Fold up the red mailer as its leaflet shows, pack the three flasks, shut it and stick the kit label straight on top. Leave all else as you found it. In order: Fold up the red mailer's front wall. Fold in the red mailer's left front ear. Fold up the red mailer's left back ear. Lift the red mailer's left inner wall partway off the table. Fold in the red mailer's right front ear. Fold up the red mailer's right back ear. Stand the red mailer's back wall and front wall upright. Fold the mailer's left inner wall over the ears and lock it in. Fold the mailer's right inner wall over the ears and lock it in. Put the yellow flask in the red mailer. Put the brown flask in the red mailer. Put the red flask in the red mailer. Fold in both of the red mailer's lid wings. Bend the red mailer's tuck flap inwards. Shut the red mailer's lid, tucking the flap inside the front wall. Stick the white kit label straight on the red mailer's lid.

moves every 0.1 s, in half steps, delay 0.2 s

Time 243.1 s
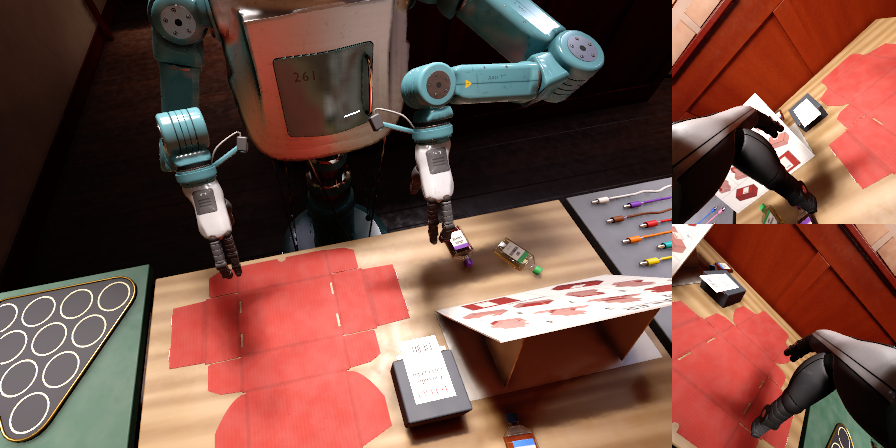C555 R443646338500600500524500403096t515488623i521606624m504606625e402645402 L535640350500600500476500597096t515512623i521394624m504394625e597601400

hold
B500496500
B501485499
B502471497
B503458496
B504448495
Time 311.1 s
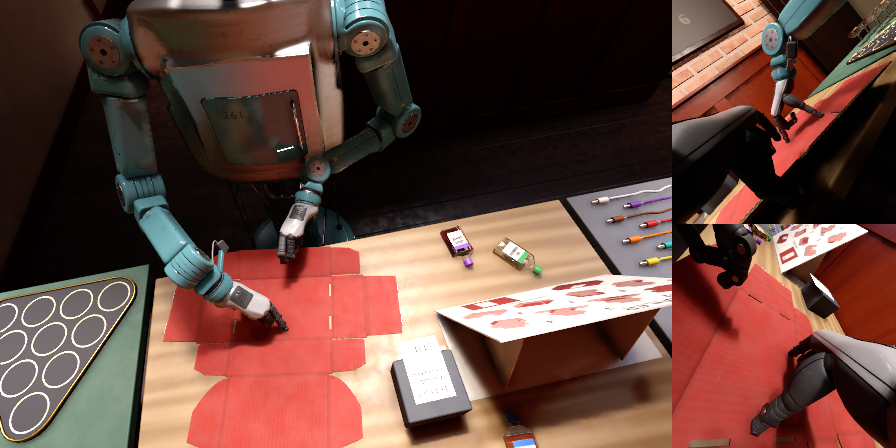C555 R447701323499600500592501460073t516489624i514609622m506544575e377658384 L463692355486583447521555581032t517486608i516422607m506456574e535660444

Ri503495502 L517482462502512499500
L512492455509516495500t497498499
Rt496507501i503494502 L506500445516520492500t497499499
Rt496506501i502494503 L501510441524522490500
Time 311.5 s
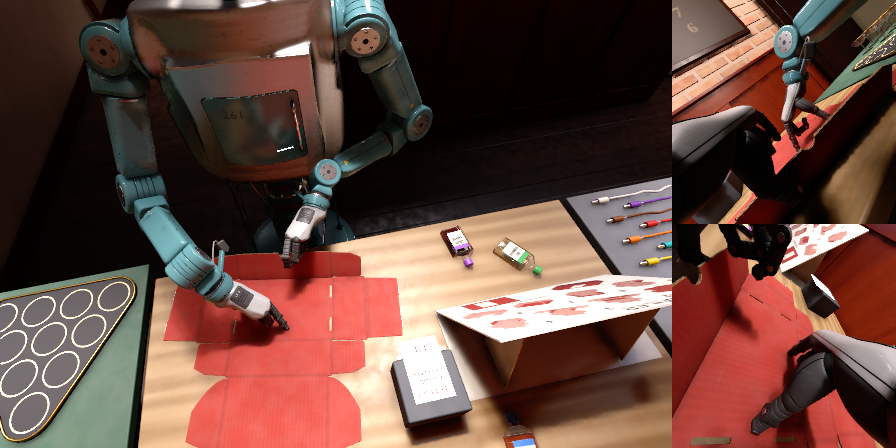C555 R447701323499600500592501460072t516490624i515609622m506544575e377658384 L467688348481584448528555579030t516484607i516422607m506456574e542658434

Ri502493503 L499520444527524486500
Ri502493503 L499526452525524487500
Ri502493503 L499526461522522487500
Ri502493503 L502522473517516490500t499501500
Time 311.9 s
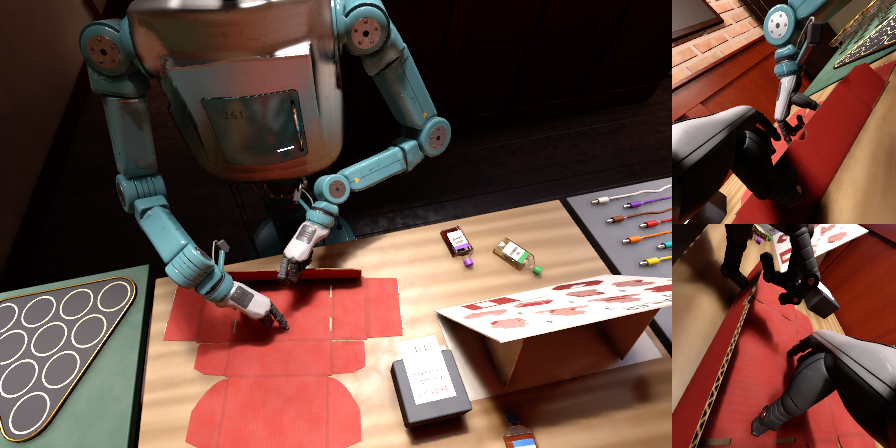C555 R447701323499600500592501460073t516489623i515608623m506544575e377658384 L466690339481592464543540581029t515483606i516422607m506456574e548653412

Rt496506502 L503514486510508494500t499502500
Ri502493503
Lt499502500
L500502504498508501500t499502500
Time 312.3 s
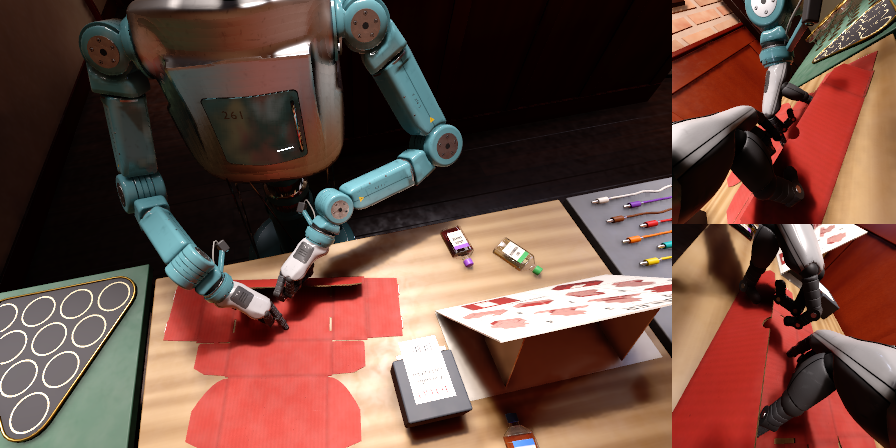C555 R447701323500600499592500460072t516488623i516607623m506544575e377658384 L466693335484596475553529580029t515483607i516422607m506456574e549650404

Ri502493502 L495492519497520502500
L494486532496530505500
L493484539492532507500t500501500
Rt496507502 L493488542490532511500
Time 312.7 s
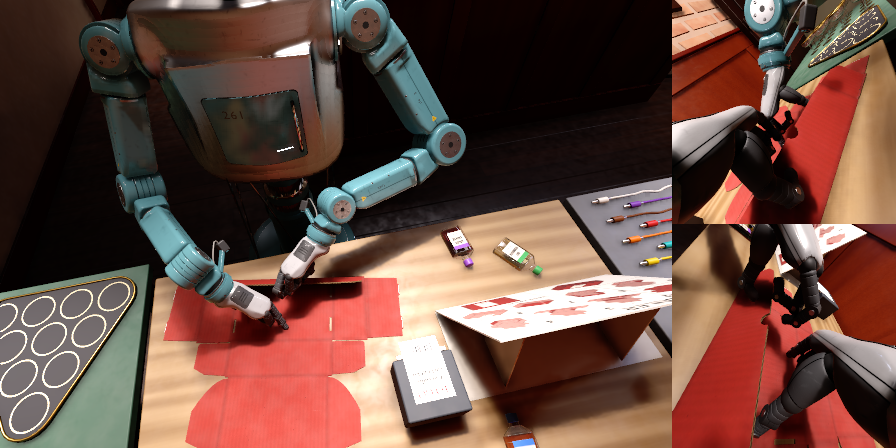C555 R447701323500600499592500460072t515488623i516605624m506544575e377658384 L465692339481595476560531574031t514485607i516422607m506456574e554646404

L492492545489532513500t501500500
L492498545488530514500
L494502548489530516500
Ri501496502 L507504547492530517500t501499500
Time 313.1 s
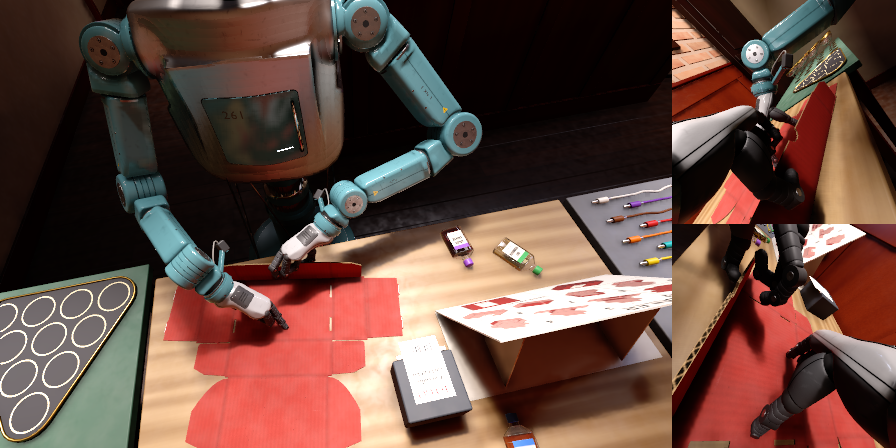C555 R447701323500600499592499461072t515487623i516604624m506544575e377658384 L463689349466590474573543554032t515485607i516422607m506456574e560641406

L530504542493530516500
L556504534494528513500
L574506525496524509500
R490530506 L588512517500522507500
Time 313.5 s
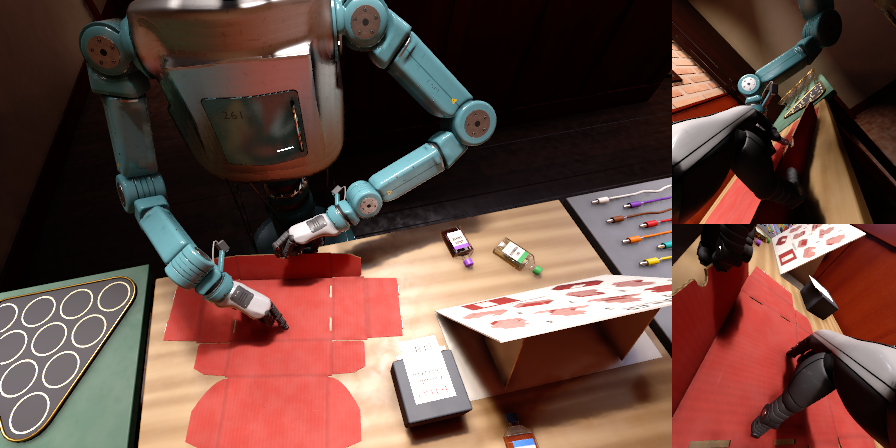C555 R447701323500600499592500460072t515488623i515606624m506544575e377658384 L468689359451584477577554534031t516485607i516422607m506456574e568631406

L594516513500520504500
L575512508501516502500
L537506503
hold
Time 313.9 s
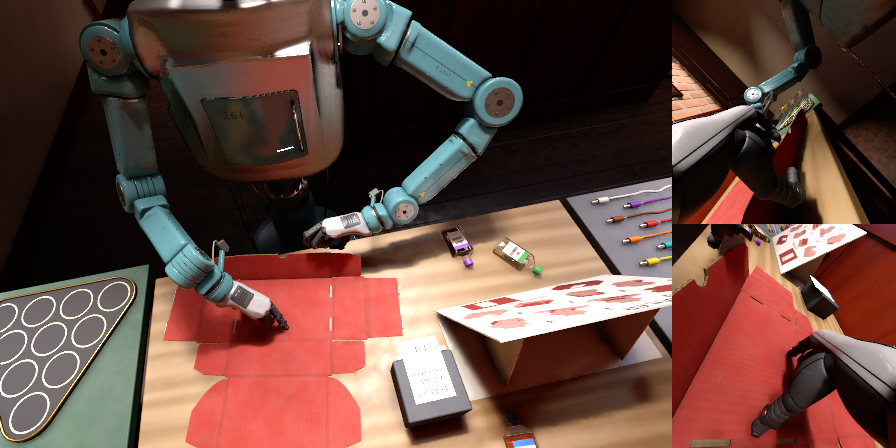C555 R447701323500600499592500461072t515488623i515606623m506544575e377658384 L485691362445582483578557524031t516485607i516422607m506456574e574619405

L499502498
Rt496506501i502493502
hold
hold
L496502498
